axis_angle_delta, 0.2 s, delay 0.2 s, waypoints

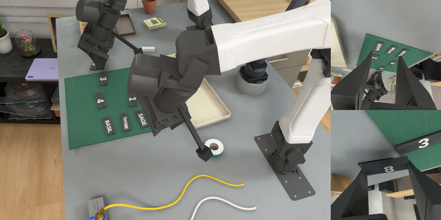R 464 -216 31, 47 -15 -87, 32 95 1, 69. L 361 197 118, 15 -45 -88, 97 22 6, 44. Camera 476 586 640, -20 -64 -74, -96 28 1

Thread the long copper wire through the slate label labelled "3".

right position: 1.9 -2.7 -0.9; rotation: -0.07 0.12 -0.99 3.3; gripper: 6.0
